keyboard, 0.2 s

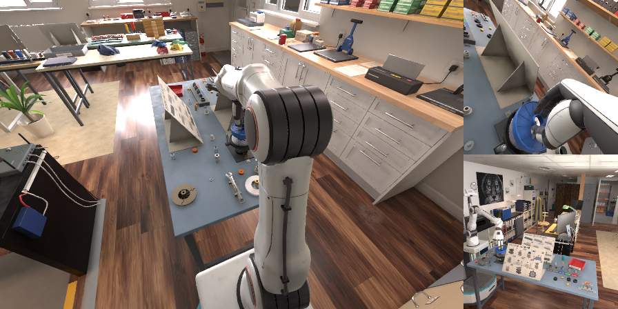R 56 509 718, 0 100 -1, 61 1 80, 26, tips 21 42 176, 33 88 178, 8 91 177, -15 61 79, -31 60 72. Base. Head -22 45. Camera 689, 0 71 71, 100 0 0

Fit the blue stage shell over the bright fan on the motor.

> a1 f20 s1 x14
